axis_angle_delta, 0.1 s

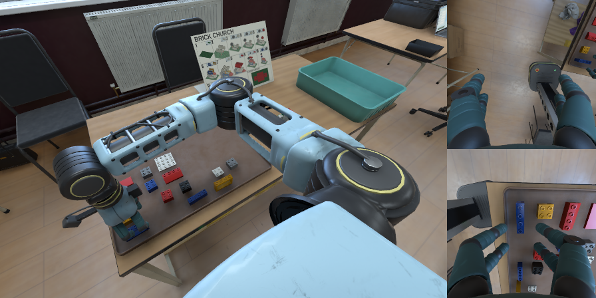R 385 -1 82, -1 -1 -100, 98 -17 -1, 43, tips 18 -30 131, 19 30 131, -19 29 131, -19 -30 131. L 397 340 314, 0 0 -100, 0 -100 0, 112, tips 19 66 131, 19 -66 131, -19 -66 131, -19 66 131. Head -44 50. Camera 109 -51 557, 46 -45 -77, -70 -72 0

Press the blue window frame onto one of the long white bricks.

right position: 0.1 2.2 -0.6; rotation: 0.91 -0.41 0.00 0.6; gripper: 4.4; thumb: 0.0 0.0 0.1; index: 0.0 0.0 0.0; middle: 0.0 0.0 0.0; ring: 0.0 0.0 0.0
left position: 0.0 0.0 0.0; rotation: -0.84 0.30 0.45 0.1
